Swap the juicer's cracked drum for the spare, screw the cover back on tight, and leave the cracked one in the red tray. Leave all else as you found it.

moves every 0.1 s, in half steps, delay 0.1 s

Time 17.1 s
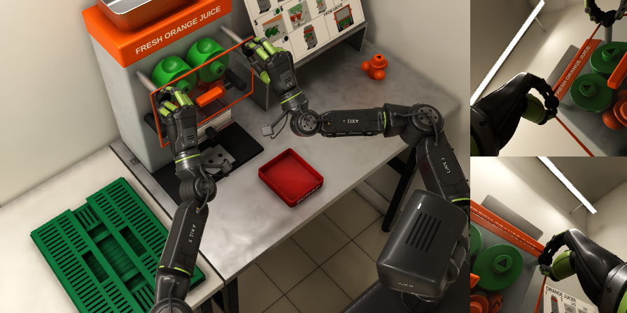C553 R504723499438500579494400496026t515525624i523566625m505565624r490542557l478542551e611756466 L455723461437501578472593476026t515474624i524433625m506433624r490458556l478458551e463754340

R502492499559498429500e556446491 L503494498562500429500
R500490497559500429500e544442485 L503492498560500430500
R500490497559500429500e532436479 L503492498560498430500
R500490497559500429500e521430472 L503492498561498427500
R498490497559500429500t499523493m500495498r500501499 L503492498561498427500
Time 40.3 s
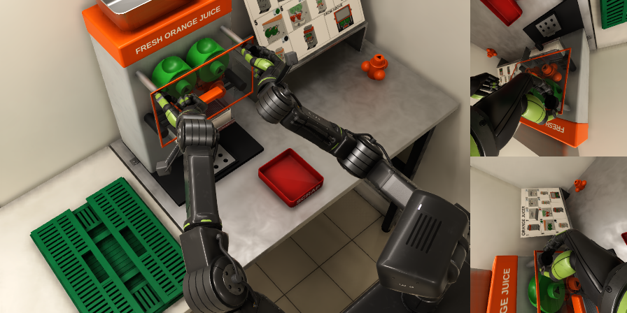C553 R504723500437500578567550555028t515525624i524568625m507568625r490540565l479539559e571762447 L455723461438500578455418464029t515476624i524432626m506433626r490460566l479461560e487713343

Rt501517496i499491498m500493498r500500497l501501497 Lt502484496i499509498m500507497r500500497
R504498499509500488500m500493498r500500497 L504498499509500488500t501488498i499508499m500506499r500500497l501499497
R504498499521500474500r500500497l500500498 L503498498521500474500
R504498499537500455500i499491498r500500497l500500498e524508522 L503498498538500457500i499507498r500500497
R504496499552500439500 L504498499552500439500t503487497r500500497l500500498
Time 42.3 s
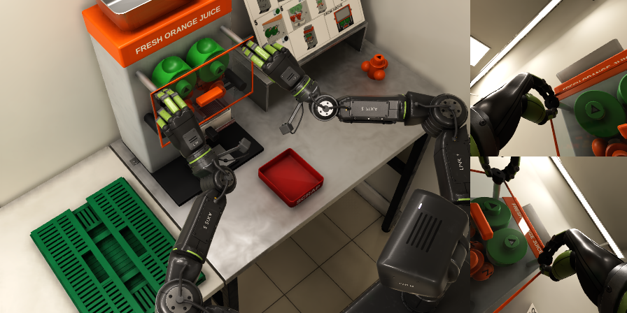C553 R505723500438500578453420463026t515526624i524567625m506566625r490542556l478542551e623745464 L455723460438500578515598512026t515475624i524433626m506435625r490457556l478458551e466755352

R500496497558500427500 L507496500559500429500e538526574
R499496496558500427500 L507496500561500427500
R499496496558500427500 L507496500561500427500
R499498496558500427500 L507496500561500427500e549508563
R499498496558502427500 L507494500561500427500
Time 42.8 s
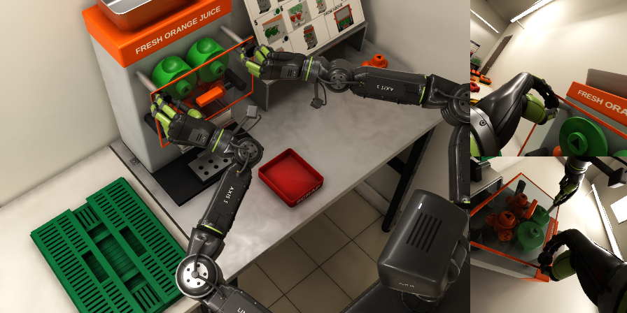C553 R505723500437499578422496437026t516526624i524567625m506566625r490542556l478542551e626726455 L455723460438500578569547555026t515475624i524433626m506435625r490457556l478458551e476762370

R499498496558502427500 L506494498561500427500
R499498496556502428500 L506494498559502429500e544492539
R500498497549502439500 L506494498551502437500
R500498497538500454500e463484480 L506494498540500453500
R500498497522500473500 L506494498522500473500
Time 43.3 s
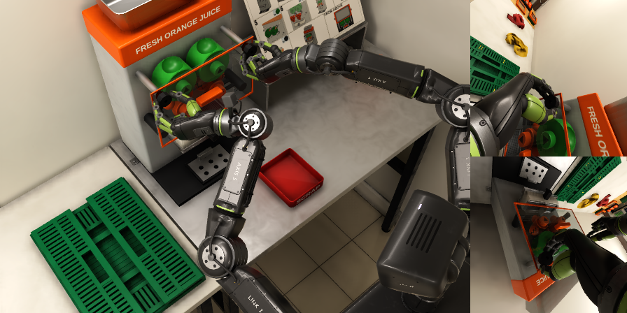C553 R505723500437500578446572457026t516526624i524567625m506566625r490542556l478542551e615713443 L455723460438500578573465559026t515475624i524433626m506435625r490457556l478458551e488761382

Rt499516495i498490497r500501500
L505494496503502498500
hold
hold
R502498496500500500500
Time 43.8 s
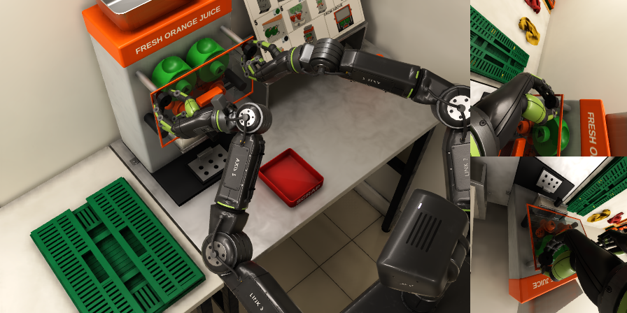C553 R505724500437500578455582464026t515526624i523567625m506566625r490543556l478542551e613712442 L455723460437500578567450554026t515475624i524433626m506435625r490457556l478458551e490760383

Rt500511498i500494499m500497499 L506494498500500503500t502488497i499507498m500505498
Rt500503500i500499500m500499500 Lt501497500i500502500m500501500
R500498497498500501500t500499500i500502500m500501500 Lt500502500i500498500m500498500
R500498497498500504500t500497500i499504500m500504500 L503494498498502504500t500504500i500497500m500497500
R500498497494500509500t500494500i500507500m500508500r500499501l500499501 L503494498493502510500t500506500i500493500m500492500r500501501l500500501
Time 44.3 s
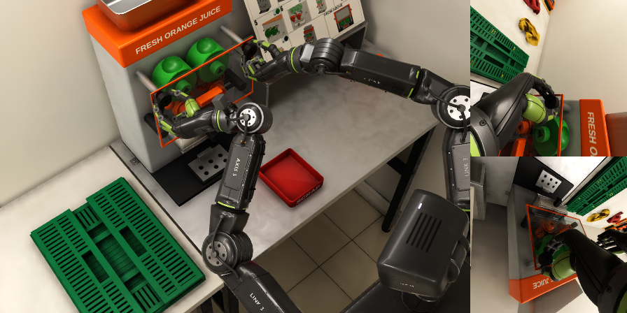C553 R505724500437500578455581463029t514524624i523569625m506568625r490543556l478542551e613712442 L455723460437500578568451555029t515476624i524431626m506433626r490457556l478458551e490760383

R500498497482500523500t501492500i500507500m500509500r500497503l501498503 L502496499481500524500t500507500i499490499m500489499r500502504l500501504
R500498497465500541500t501494500r500498506l501498506 L502498499465498541500i500493499m501490499l501503504
R502498499448500564500r500500505l500499503 L500500500448500564500m501496500r500501507l500501504e464508469
R502498499436498578500r500500503 L500498500436500578500i500501500r500501505
R503498498431498584500r500500502l500500502 L499498496431500584500m500502500r500500504l500500502e447500445
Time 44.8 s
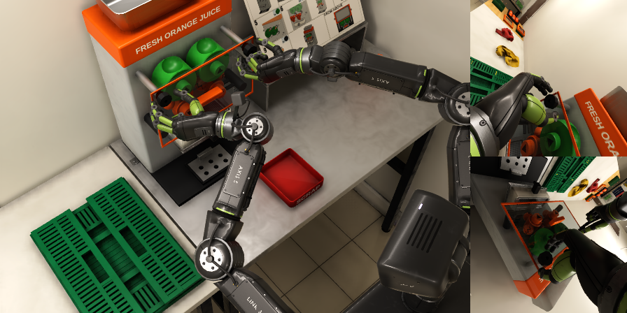C553 R505724500438500578429543444045t515517624i523576625m506577625r490541562l478540555e619717448 L456723460438500578578500562046t515483624i524422625m506421625r490459562l478460555e485762379

R502496496432500586500r500500502 L500498497431500584500r500500502
R501496494432500586500r500500502 L499500496431500584500r500500502l501500502e447488429
R499498496432498586500r500500502l500500502e499584548 L499498496431500584500
R500498497433498585500r500500502 L499498496432500583500l500500502
R500498497433500585500e465582534 L500498497432502583500r500500501e466462418
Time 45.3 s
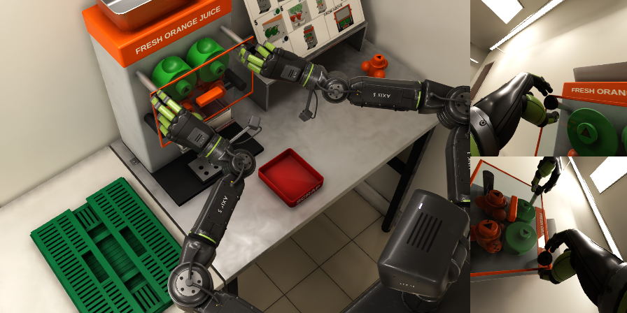C553 R505723499437501578435444448046t515516624i523576625m506577625r490541564l478540558e627734460 L456723460437500578539586532045t515483624i524423625m506423625r490460565l479460558e471759362

R500498497432500586500r500499501l501499501 L500496497432502583500
R498498494432500586500e434566515 L500494497431500584500e484448422
R499500496432500586500 L500496497429500583500l501500501
R499498496432500586500e413552497 L502494496431502581500e503438438
R500500497432500586500 L503494498432502583500l501501501
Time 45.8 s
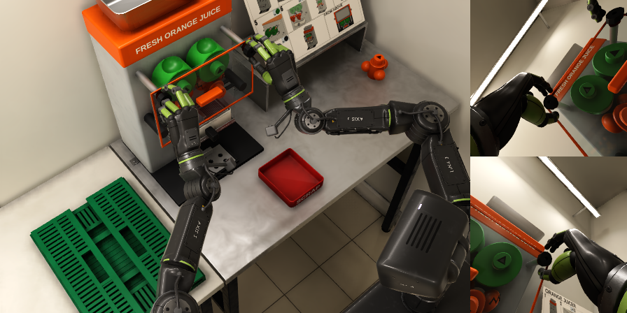C553 R505723500437501578504400505046t515516624i523576625m506577625r490540566l479539559e613753466 L455723460436500577463588469045t515483624i524423625m506423625r490460566l479460559e465747341

R499498496432502586500e403538477 L503492498431502584500e524426465
R499500496431502584500 L504494499429502583500e534422479
R501496494432500586500 L504492499429502583500
R500498497432500586500e416516458 L507496500429500583500
R500498497431502584500 L504496499431500581500
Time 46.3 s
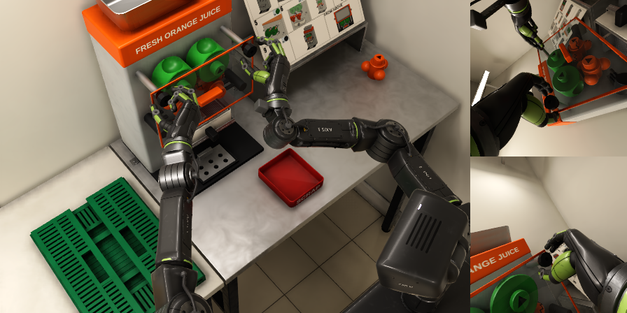C553 R505723499437500577569455556046t515516624i523576625m506577625r490540566l479539559e590763460 L455722460437499578422503437045t515483624i524423625m506423625r490460566l479461560e472727332

R502498496431502584500 L504496499429500583500
R500500497434500579500e446488458 L504498499434500579500
R502500499446500565500 L507498500445500566500
R504496499463500547500 L506498501459498545500
R503496500481500524500 L504498499480498523500
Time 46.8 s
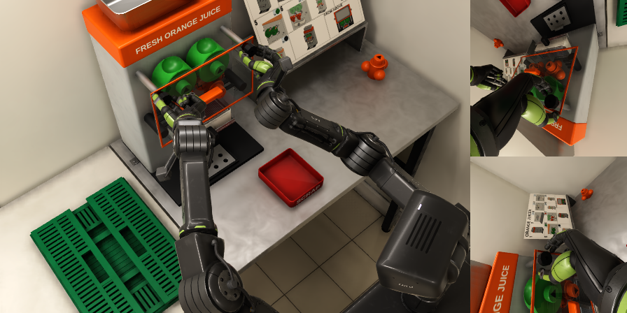C553 R505723499437501578570543557046t515516624i523576625m506577625r490540566l479539559e573762449 L456722460438499578451423460045t515483624i524423625m506423625r490460566l479461560e485714340

R502496499
hold
hold
Rt500508500i500492500m500493500 Lt500492500i500508500m500508500
Rt500512500i500489500m500489500 Lt500488500i500512500m500512500
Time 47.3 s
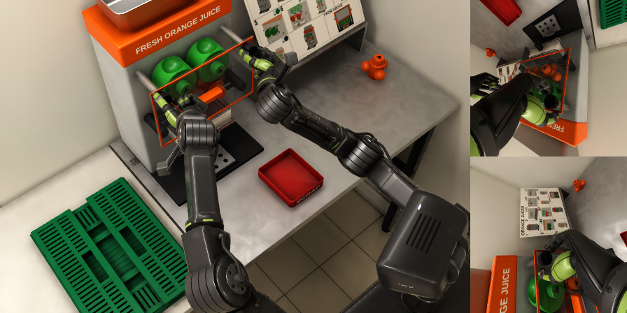C553 R504723499437500578567550554045t515516624i523576625m506577625r490540566l479539559e571761448 L455722460437500578456418464045t515483624i524424625m506423625r490460566l479461560e488712343

Rt500511500i500489500m500489500 Lt500488500i500511500m500512500
Rt500501500i500499500m501500500 Lt500498500i500501500m500501500
Rt501506498i500498499m500500499r500500499l500500499 Lt501494498i499502499m500501499r500500498l500499498
Rt501514496i499495498m500497498r500500497l500500497 Lt501486496i499505498m500504497r500500497l500500497
R503498500505500496500t501517496i499492498m499493498l501500497 L503498500504500495500t502484495i499508497m500507497
R504498499517500482500t501517496i499491498m500492498r500500497 L504498499514500482500t501483495i499511497m500509497r500500497l501500497
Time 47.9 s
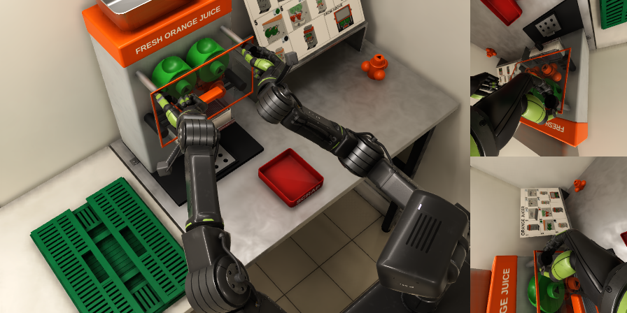C553 R504723499437500578567550554029t515525624i524568625m506569625r490540565l479539559e571761448 L455722460437500578456418464028t515475624i524431626m506431625r490460565l479461559e488712343

R504498499529500466500r500500497l501501498e518506517 L504498499529500466500r500500497
R506498501542500446500i499490498l500500498 L504500499545500447500t502484496l501499498
R506496501554500432500r500500497l500500498 L504498499555502434500i498509498r500500497l500500498
R504496499559500429500i499491498r500500497l500500498e553506538 L504498499559502429500
R504496499559500429500 L504498499559500429500t504483495r500500497l500500498
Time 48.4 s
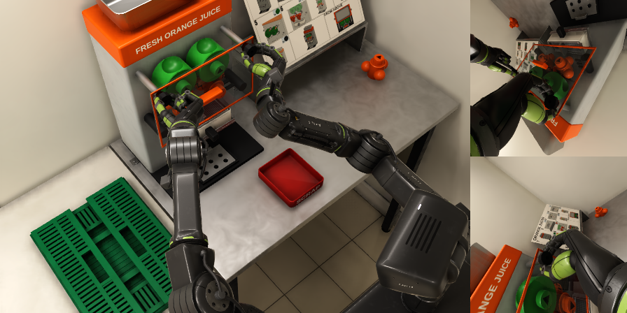C553 R504723499437501578578502563027t515526624i524567625m506567624r491540561l479539555e578764453 L455723460437500578430456444026t514474624i524433625m507433624r490460561l479460555e479718336

R506496501559500429500r500501498l500501498 L506498501559500429500
R504496499559500429500e568490534 L506498501560500430500
R504496499559500429500 L504500499560500430500m499507498r500499498l500499499e464564505
R504496499559498429500r499501499l500501499 L504500499559500429500
R504496499559498429500e576470521 L506498501561500427500e474568532
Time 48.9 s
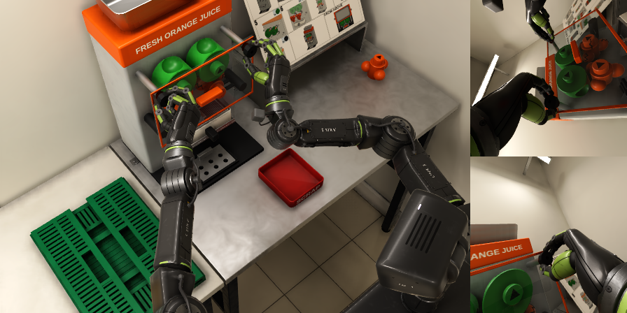C553 R505723499438501578550423540027t515526624i524567625m506567624r491541558l479540552e596761462 L455723460437500578429542443026t514474624i524433625m506433625r490460558l479460552e469732332

R504496499559500429500 L506498501562500429500r499499499l500499499
R504496499559500429500r500501499l500501499e570456507 L506498501560500430500e490560550
R503494500559500429500 L506498501559500429500
R502496499559500429500e561450495 L506498501559500429500r500498499e507548567
R502496499556498428500 L506498501560498430500
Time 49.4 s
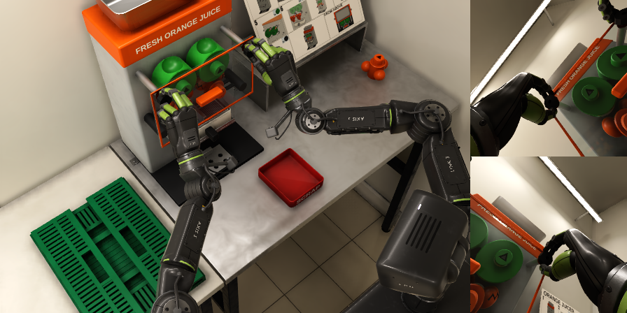C553 R505723499438500578492401493027t515526624i524567625m506567625r490542557l478542551e616751466 L455723460438501578475594479026t515474624i524433625m506433625r490458556l478459551e465749343

R502496499556498428500e545442484 L506498501562498429500e522540576
R502496499559500429500 L506496501561500427500
R500496497559500429500 L504496499559500429500e534528572
R500496497558500427500 L504496499559500429500
R500496497558500427500 L504496499561500427500e544518569
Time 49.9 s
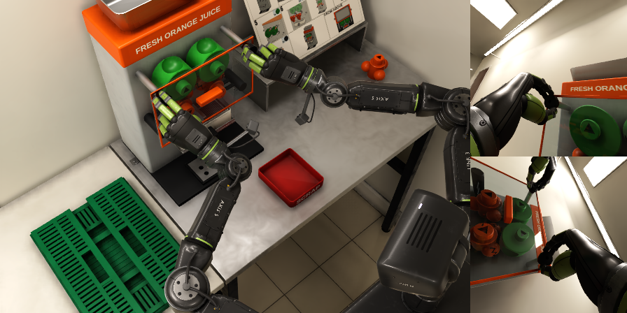C553 R505724499438499578432452445026t516526624i524567625m506567625r490542556l478542551e627735460 L455723460438501578547580537026t515474624i524433625m506433625r490457556l478459551e471759361

R500498497558500427500 L504496499561500427500
R500498497558502427500 L504496499559498429500
R500498497558502427500 L503496498559500429500e549498556
R500498497558502427500e455460463 L503496498559500429500
R500498497554502432500 L503496498555500434500
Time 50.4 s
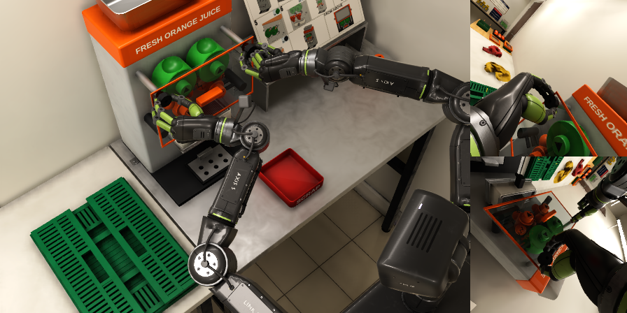C553 R505724499437499578428539442026t516526624i524567625m506567625r490542556l478542551e622718449 L455723460438500578578504562026t515474624i524433625m506433625r490457556l478459551e483762377

R500498497544500445500 L503496498545500447500
R500498497530500463500 L503496498531500462500
R500498497514502482500 L503496498514500482500
L503496498505500496500
R502498499500500500500
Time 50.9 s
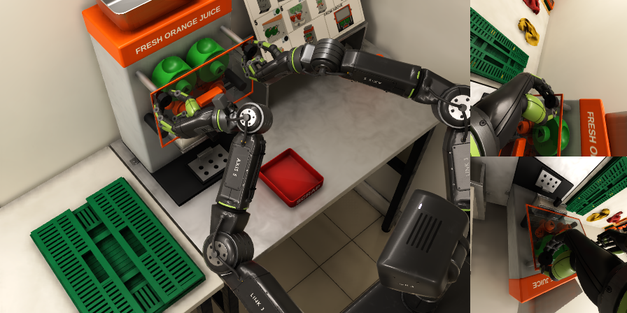C553 R505723499437500578455582464026t516526624i524567625m506567625r490542556l478542551e613712443 L455723460437501578567450555026t515474624i524433625m506433625r490457556l478459551e490761384

hold
hold
Rt500511497i499494498m500496498r500501500 Lt501489498i499506499m500505499
Rt500503500i500499500m500499500r500501500 L503496498498500501500t500497500i500501500m500501500
R500500497498500504500t500498500i500502500m500501500r500499500 L503496498497500502500t500502500i500499500m500499500
R500500497495500506500t500496500i500503500m500503500r500499500 L502496499495500506500t500504500i500497500m500497500e495498494
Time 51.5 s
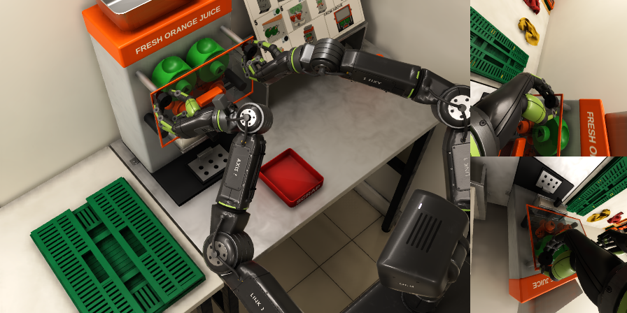C553 R505723499437500578455582464027t516526624i524568625m506568624r490543556l478542551e613712443 L456723460437500578568451555027t515474624i524432626m506432625r490457556l478459551e490761384

R502498499483500520500t500494500i500508500m500507500r500499501l500500501 L500498497484500522500t500507500i500494500m500493500r500501501l500500501e485502486
R502498499469500538500t500492500i500508500m500509500r500499504l500498504 L500498497469500538500t500508500i500492499m501491499r500502504l500500503
R502496496453500560500t500495500m500506501l500499503 L500498497451500559500i500494499l500501503
R502498496439498575500r500499507l500499504 L502498499439500575500i500497500m501497500r500502506l501502505e457508462
R500498497432498583500l500500502 L499500498432500583500r500501504l500501503
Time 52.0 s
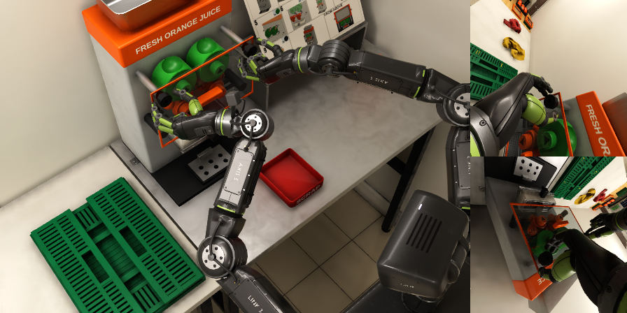C553 R505724499438500578434555448045t515517624i524576625m506577625r490541559l478541554e620717447 L456723460438500578577486562044t515482624i524423625m506423625r490459559l478459553e486762380

R502498499432498586500r500500504l501498504 L499498498431500584500m500501501l500500503e446494438
R499496496432498586500r500500502 L499500496431500584500i500501500r500500502l500500502
R502496496432500586500r500500502l501499503 L499498496432500583500r500500502e451480424
R502498496433500585500 L499498496432500583500r500500502
R500498497433500585500e469584536 L499498496432500583500r500500502l501500501e465460419
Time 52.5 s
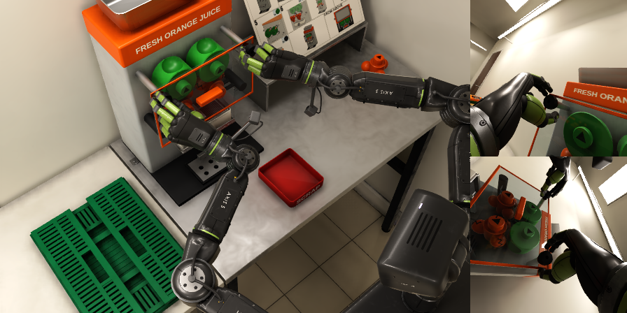C553 R505723499438501578430456444045t515517624i524577625m506577626r490540565l479539558e627733459 L456723460437500578549578539045t515483624i524423625m506423626r490460564l478460558e471759363

R500498497432500586500l500500501 L500498497431500584500
R498498494432500586500e436566518 L500496497429502583500e483452423
R499500496432500586500 L500496497431502581500l500501501e492444429
R499498496432500586500 L502494496432502583500
R500498497432500586500e408550491 L503494498431502584500e512434449
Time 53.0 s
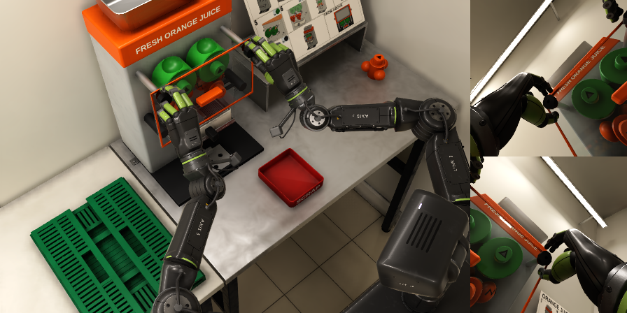C553 R505723499437501578493400496045t515517624i524577625m506577626r490540566l479539560e614752466 L456723461437500577473594478045t515483624i524423625m506423626r490460566l479460559e465747341

R500498497432502586500 L503492498431502584500
R500498497432502586500e403530470 L503490498431502584500
R499500496431500584500 L504494499431500581500
R499498496431500584500 L507496500429500583500
R500498497431500584500e419502455 L507494500429500583500
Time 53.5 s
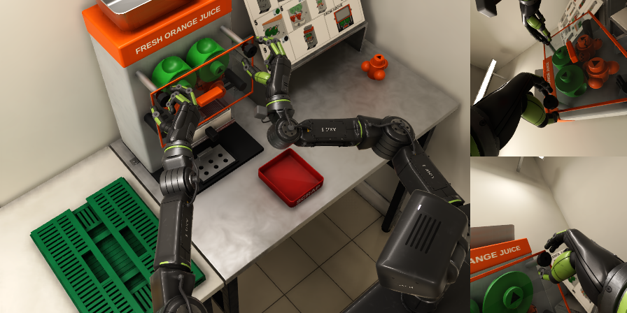C553 R505723499437500578563442552045t515517624i524577625m506577626r490540566l479539560e591763461 L455723460437499578423518438045t515483624i524423625m506423626r490460566l478461560e471728332

R502498499432502586500 L504498499429500583500e544450535
R503496498434502582500 L504498499433500580500
R502500499444500569500 L503498500443500567500
R502498499458500551500 L504498499455498551500
R503498498476500528500 L504498499476498528500
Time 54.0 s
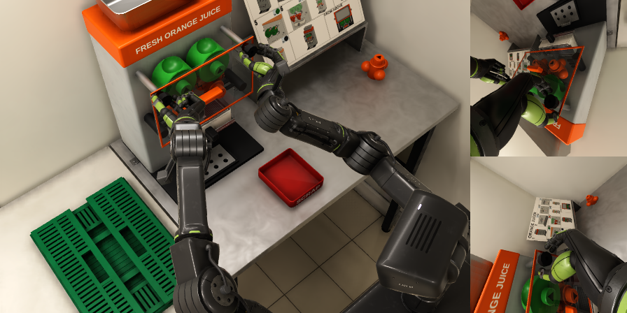C553 R505723499437500578573536559045t515517624i524577625m506577626r490540566l479539560e573762450 L455722460438499578446429456045t515483624i524423625m506423626r490460566l478461560e484715340

R503496498 L504498499
L503498498500500500500
hold
hold
hold
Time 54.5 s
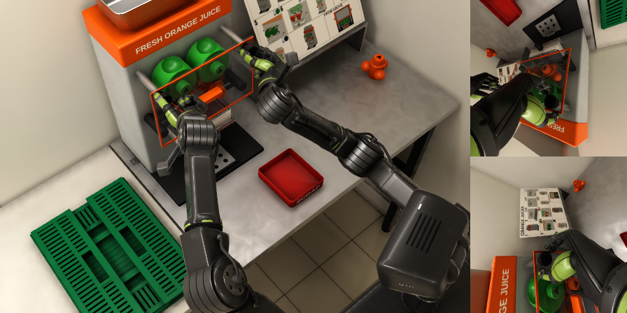C553 R505723499437501578567550554045t515517624i524577625m506577626r490540566l479539560e571761448 L455723460437500578456418464045t515483624i524423625m506423626r490460566l478461560e487713342

Rt500512500i500488500m500488500 Lt500489501i500512500m500513500
hold
Rt500511500i500489500m500489500 Lt500489500i500511500m500508499
Rt500502499i499500499m500500499r500500499 Lt500499500i500501500m500502499
Rt501509497i499498498m500498497r500500497l500500498 Lt501493498i499503499m500505498l500500499
Rt501516495i499494498m499495497l501500497 Lt502486496i498507498m500508497r500500497l501500497
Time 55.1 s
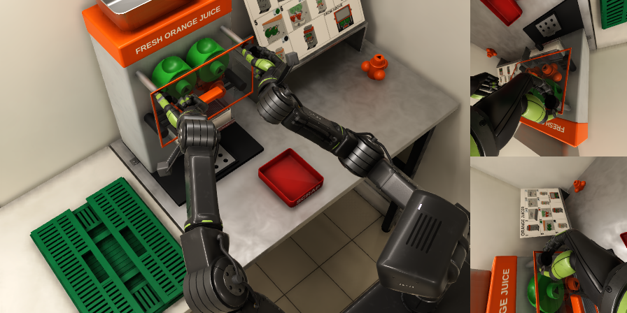C553 R505723499437500578568550554028t515524625i524568626m507567626r490540566l479539560e572761448 L456723460437500578455418464029t514476625i524433626m506432626r490460566l478461560e487713342

Rt501517495i499493498r500500497 Lt502481494i498510497m499510496
Rt501517496i499492498m500493498r500500497l501501497 Lr500500497l501499497
R506498501507500492500i499491498r500500497 L503498500507500492500t502481495i499510497m499510497r500500497l501499497
R506498501519500478500r500500497l500500498 L504498499518500477500
R506498501535500459500r500500497l500500498e523510520 L503498498533500458500r500500497l500500498
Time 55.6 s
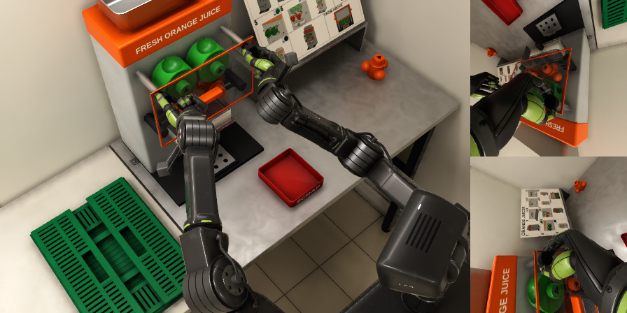C553 R505723499437500578569547555026t515526624i524567625m506566624r490540561l479540555e572762448 L455723460437500578454420462026t514475624i524433625m506434625r490460562l479460556e486713342

R504498499549500441500l500500498 L504498499549500441500r500500497l500500498
R506498501556500431500t501517495r500501497l500501498e544508535 L504498499557500433500
R506496501559500429500 L504500499559500429500
R506496501561500427500e561498539 L504500499561500427500t503481495r500499498l500499499
R506496501561500427500r499501499l500501499 L504500499561500427500
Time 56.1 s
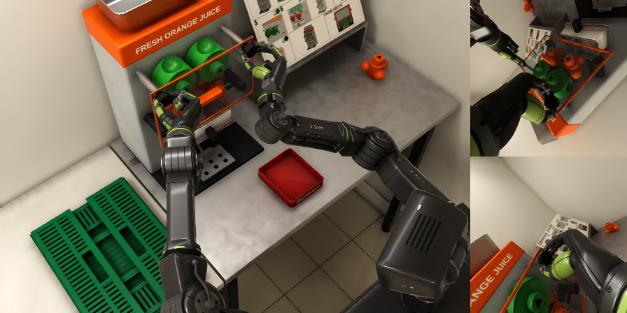C553 R505723499437501578576479562026t515526624i524567625m506566624r491541557l479540553e582764456 L455723460437500578424477439026t514475624i524434625m506434625r491460558l479460553e476722334

R506496501559500429500e570484533 L504500499559500429500
R504496499559500429500 L506500501559500429500r499499499l500499499
R504496499561500427500r500501499l500501499e576476525 L506500501560500430500
R504496499561500427500 L506500501562500429500
R504496499559500426500e577460513 L506500501561500427500t504481495r500498499
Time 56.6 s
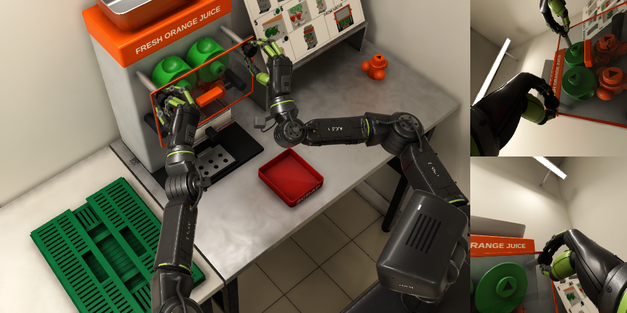C553 R505723499438500578536411529026t516526624i524567625m506566624r490542556l478542551e601760464 L455722460437500578439561450026t514475624i524434625m506434625r490459557l478459551e467736334

R504496499559500426500 L506500501559500429500e493558555
R503496500558498427500 L506500501559500429500
R503496500558498427500e562448493 L507500502561500427500e509548568
R502496499559500426500 L507500502561500427500
R502496499559500426500e541440482 L507500502559500429500e523540575
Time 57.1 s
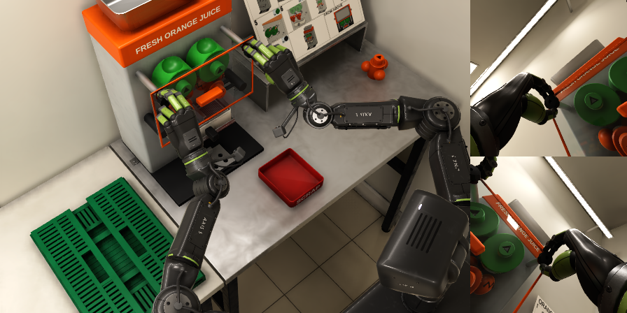C553 R505724499438500578468408475026t515526624i524567625m506567625r490542556l478542551e620748465 L455723460437501578499600498026t515475624i524434625m506435625r490457556l478458551e465751347

R502496499559498426500 L507498502559500429500
R502496499559498426500 L507498502561500427500e537530577
R502496499558500427500 L507498502561500427500
R500496497558500427500 L507496502559500429500e546514568
R500498497558500427500 L506496501561500427500t501481495
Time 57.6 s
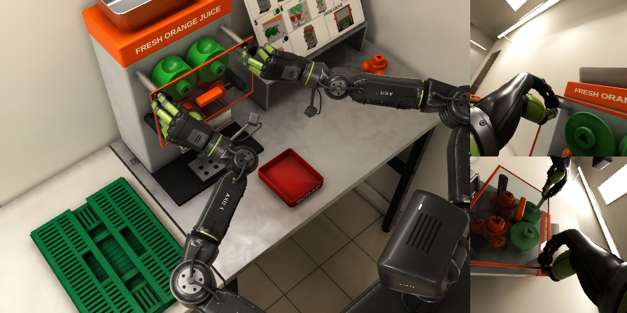C553 R505724499437500578427466441026t515527624i524568625m506567625r490542556l478542551e627731458 L455723460438500578555571544026t515475624i524434625m506435625r490457556l478458551e473761366

R502498499559502429500 L506496501561500427500
R502498499559502429500e461452461 L506496501561500427500e549498553
R500498497558502427500 L506496501559500429500
R502498499551502435500 L506496501552500436500
R502498499540502450500 L504496499541500452500
